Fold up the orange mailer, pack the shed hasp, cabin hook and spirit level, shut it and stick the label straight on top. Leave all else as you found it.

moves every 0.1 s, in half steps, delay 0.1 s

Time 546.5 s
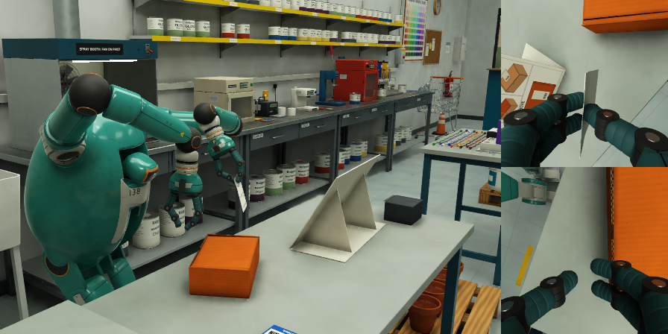C514 R453620582492600500599508488012t500485645i512514647m488514646e410527537 L488603647545588481412547510000t500507644i512494646m488494646e482573728

B489486500
B492490499
B496494499
hold
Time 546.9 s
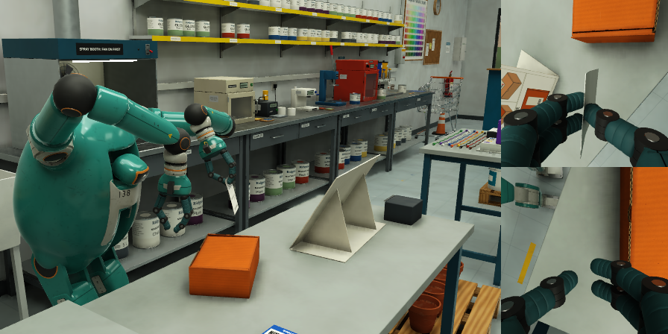C514 R447620578492600500599508488012t500485645i512514647m488514646e403527532 L482603642545588481412547510000t500507645i512494646m488494646e475573723

hold
hold
hold
hold
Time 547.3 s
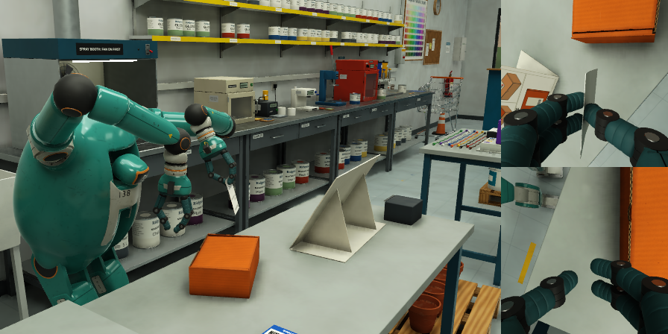C514 R447620578491600500599509488012t500485645i512514647m488514646e403527531 L483604642544588481412547510000t500507645i512494646m488494646e475573723

hold
hold
R526506468 L503504462e507478467
R553510433 L505508424e513476430
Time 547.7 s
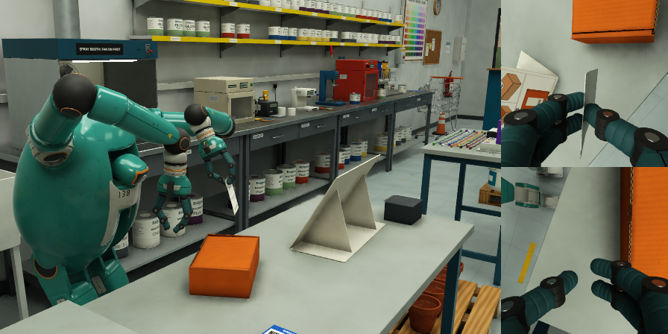C514 R447620577491600500599509488012t500485645i512514647m488514646e403527531 L482604642544588481412547510000t500507645i512494646m488494646e475573723

R561514416 L504508407e512492413
R560516418499500498500 L505510409e506504413
R561512422 L506508411e500502415
R561510424499500498500 L504508412e495500418
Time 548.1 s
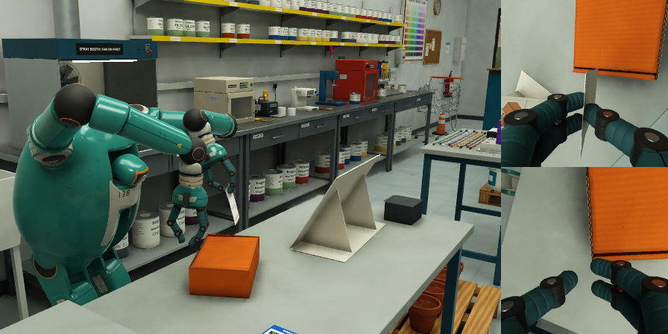C514 R461623559492600501599508488012t500485645i512514647m488514646e404533529 L484606621544588482412546510000t500507645i512494646m488494646e477570705

R561514422 L506510411498502499500e492502421
R562514420499500498500 L505508409e487500420
R560514420 L506508411e483498420
R554510428 L506508413e477496421
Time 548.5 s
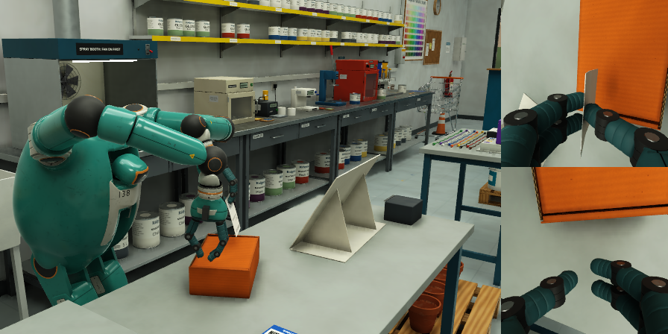C514 R475626542492600501599508488012t500485645i512514647m488514646e409539530 L485608602544588481412547510000t500507645i512494646m488494646e475570687

R535506455 L506510411
L505506417
L501504452
R500500500499500498500 L500500485
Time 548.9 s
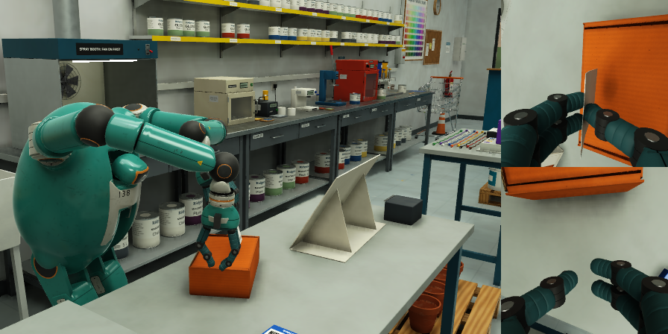C514 R481627535492600501599508488012t500485645i512514647m488514646e414544532 L486609583544588481412547510000t500507645i512494646m488494646e469569669

hold
L501502502
hold
hold
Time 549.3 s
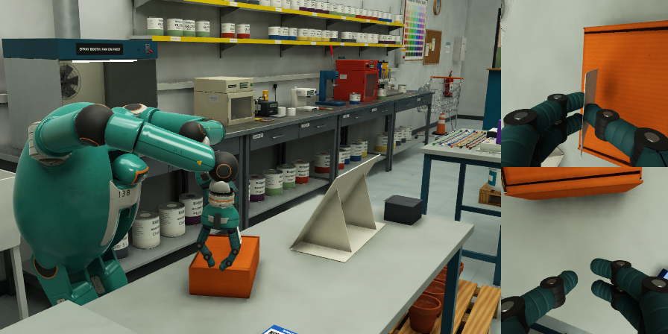C514 R481627535493600501599507488012t500485645i512514647m488514646e414544532 L486609583544587480412547510000t500507645i512494646m488494646e468569668

L502510499
L504520499
L504524499
L502524499
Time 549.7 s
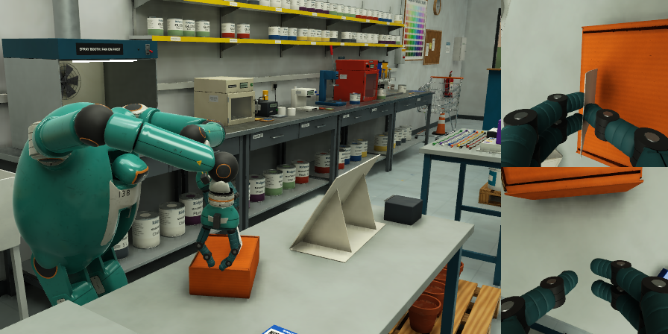C514 R481627535493600501599507488012t500485645i512514647m488514646e414544531 L487612583544587480412547510000t500507645i512494646m488494646e468571668

L498524501501500496500
L494524502499500490500
L484522503497500484500
L478518502496500480500m500511494
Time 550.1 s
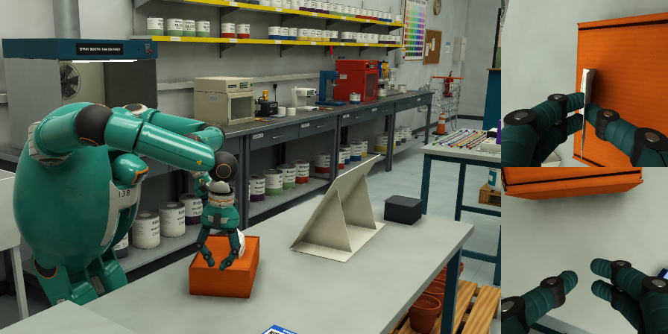C514 R481627535493600501599507488012t500485645i512514647m488514646e414544531 L486618583549585480415552510000t500507645i512495646m488495646e468574668

L476518503498500478500
L478520502497500476500e496506493
L478522502497500476500m500510495e495506491
L478522502498500478500
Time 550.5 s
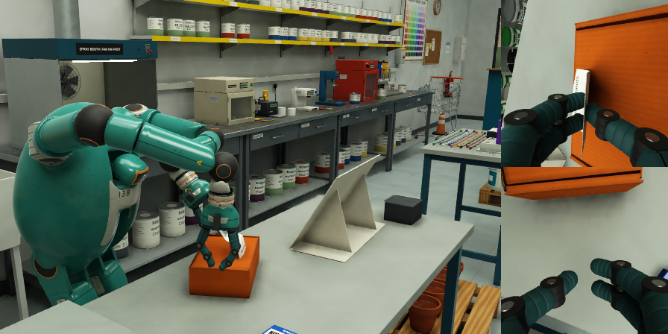C514 R481627535493600501599507488012t500485645i512514647m488514646e414544531 L481622583565573478427568509000t500507645i512495646m488495646e467576667

L480524502498500480500
L484524503497500482500
L484526503497500484500
L486526502497500484500
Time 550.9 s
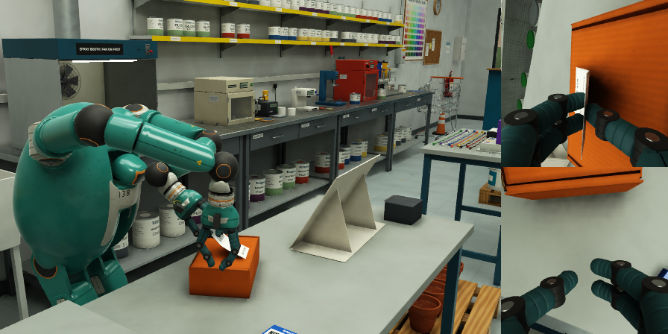C514 R481627535493600501599507488012t500485645i512514647m488514646e414544531 L477627584574564477436577507000t500507645i512495646m488495646e465579665

L488528501499500484500
L488526501500500485500
L492516500
hold
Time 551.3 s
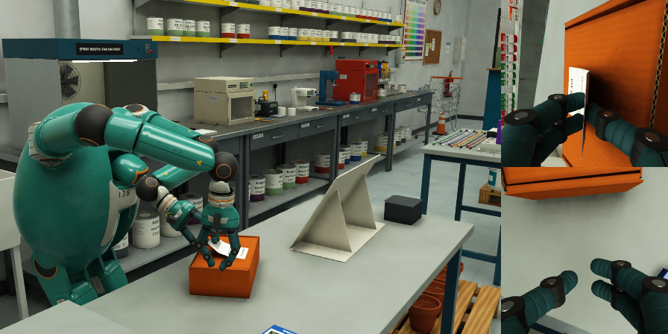C514 R481627534493600501599507488012t500485645i512514647m488514646e414544531 L475632584580555476445583507000t500507645i512495646m488495646e463583662

hold
hold
hold
R507500540500500506500
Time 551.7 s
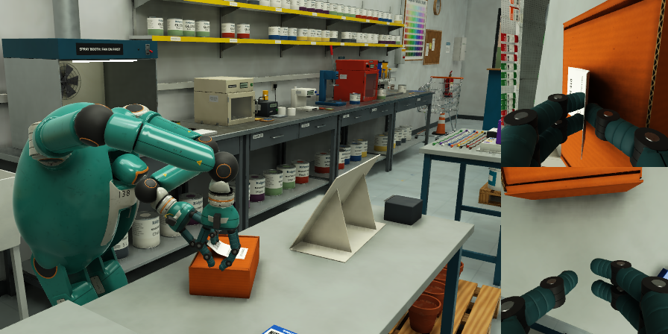C514 R481627535493600501599507488012t500485645i512514647m488514646e414544531 L475632584580555477445583507000t500507645i512495646m488495646e463584662

R513502580501500512500
R518502597503500516500
R516500593503500516500e548504553
R514500592502500514500e548504557
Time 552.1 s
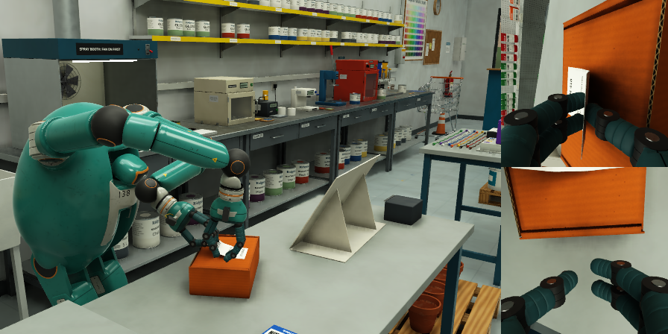C514 R484628553482598502598518488012t500485645i512514647m488514646e424545541 L475632584580555477445583507000t500507645i512495646m488495646e463584662

R514500592502500514500e546512558
R514502592503500516500e545518562
R513508590503500516500e546524564
R512514571503500512500e534526555
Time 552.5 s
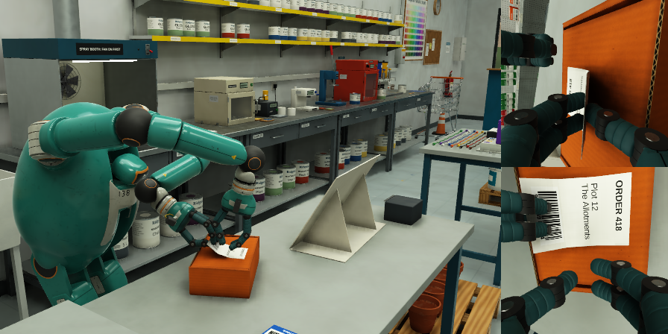C514 R486628571472596503595528489012t500485645i512514647m488514646e431548551 L474633584580555477445583507000t500507645i512495646m488495646e462584662

R509528552502500508500
R504536528
R500536508501500502500 L500502500
R502520499 Lt500488494i500511495
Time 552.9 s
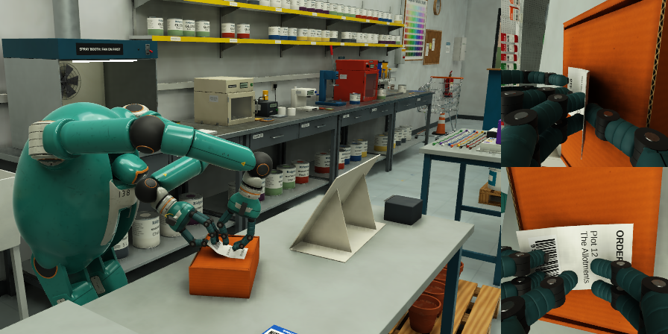C514 R487634581468595504594533489012t500485645i512514647m488514646e437554560 L475632584580555477445583507000t500507645i512495646m488495646e462584662

hold
R500500500
hold
hold
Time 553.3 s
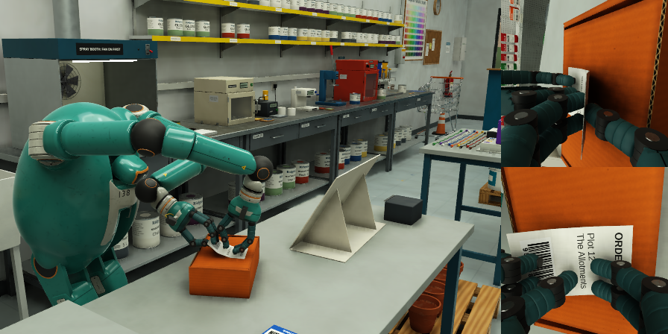C514 R488636581468595504594533489012t500485645i512514647m488514646e438556561 L475632584580555477445583507000t500507645i512495646m488495646e462584662

R499506498
R500510500
R500514500
R500514500
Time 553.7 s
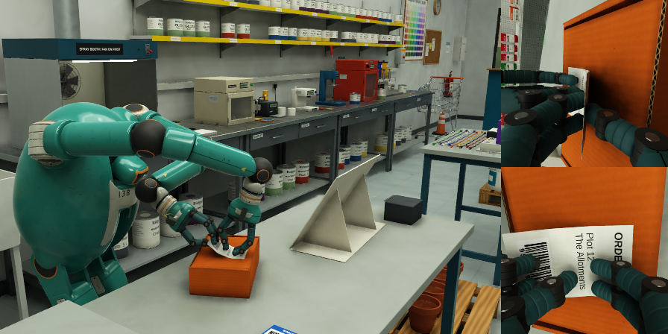C514 R488637581468595504594533489012t500485645i512514647m488514646e438557561 L475632584580555477445583507000t500507645i512495646m488495646e462584662

R500516500i500501500
R498520501
Ri500504502m500503502
Rm500505502
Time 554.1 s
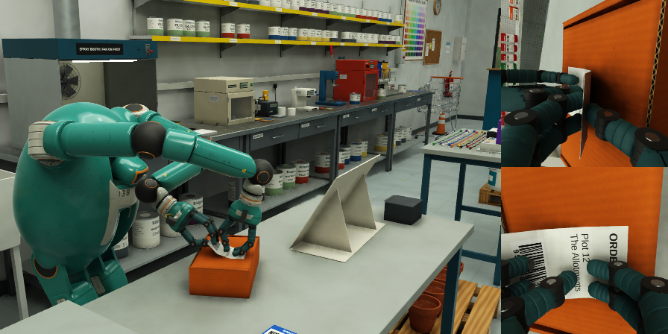C514 R488638581468595504594532489009t500484645i512510645m488510644e438558561 L475632584580555477445583507000t500507645i512495646m488495646e462584662

R496516499i500506503m500506503
Ri500507503
Ri500508503m500508504
R496522499t500501501i500509504
R496526499i500510504m500510504
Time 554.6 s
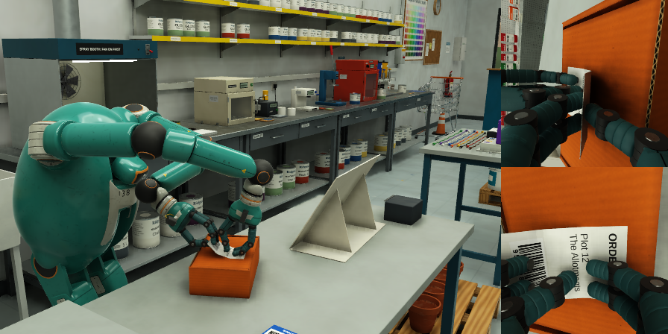C514 R488638581468595504594532489008t500484645i512510645m488510644e438558561 L475633584580555477445583507000t500507645i512495646m488495646e462584662

R494530500i500511504m500511505
R494530500t500502500i500513505m500512506
Ri500514506m500513506
R494532500i500515505m500514506
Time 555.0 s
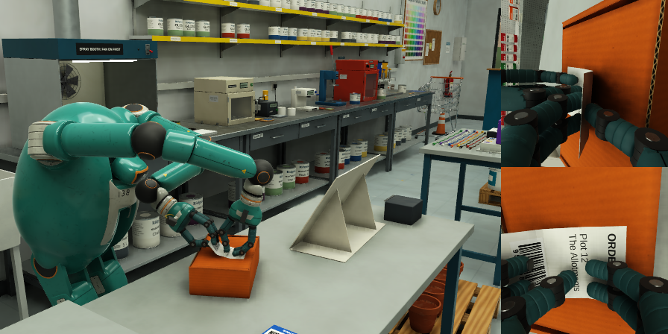C514 R488638581468595504594532489008t500484646i512509644m488509644e438558562 L475633584580555477445583507000t500507645i512494646m488495646e462584662

Rt500503499i500516506m500516506
Ri500518506m500517507
Ri500519506m500518507
Rt500503499i500520506m500519507
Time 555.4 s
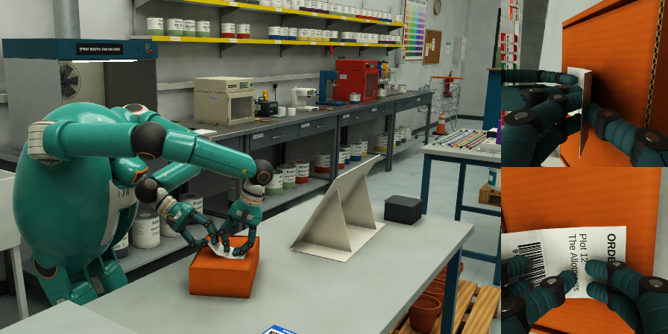C514 R488638581468595504594532489007t500484646i512509645m488509644e438558562 L475633584580555477445583507000t500507645i512495646m488495646e462584662

Ri500521506m500520507 Lt500491496i500509496m500507497
Ri500522507m500521507 L496498499t500497499i500503499m500502499
Ri500523506m500522507 L492498500t500501500i500499500m500499500
Ri500524507m500523508 L487498499t500502500i500498500m500498500
